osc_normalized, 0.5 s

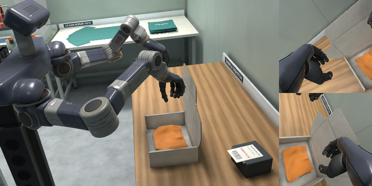R 570 -51 283, 0 0 -100, 72 70 0, 30, tips 15 24 124, 21 69 125, 4 70 126, -12 70 121, -28 72 109. L 554 163 333, 0 0 -100, -100 1 0, 30, tips 15 -24 125, 21 -69 126, 4 -69 126, -13 -70 122, -27 -72 109. Base. Camera 449 -1080 860, 0 88 -47, 99 -5 -10

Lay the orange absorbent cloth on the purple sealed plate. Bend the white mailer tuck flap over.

[0.093, -0.222, 0.445, 0.006, -0.001, -0.575, 0.37, 0.000, 0.000, 0.000, 0.000, 0.000, 0.000, 0.000, 0.000, 0.000, 0.000, 0.000, 0.000, 0.000, 0.000, 0.000, 0.181, -0.198, 0.246, 0.000, 0.000, 0.000, 0.37, 0.000, 0.000, 0.000, 0.000, 0.000, 0.000, 0.000, 0.000, 0.000, 0.000, 0.000, 0.000, 0.000, 0.000, 0.000, 0.000, 0.000, 0.000]
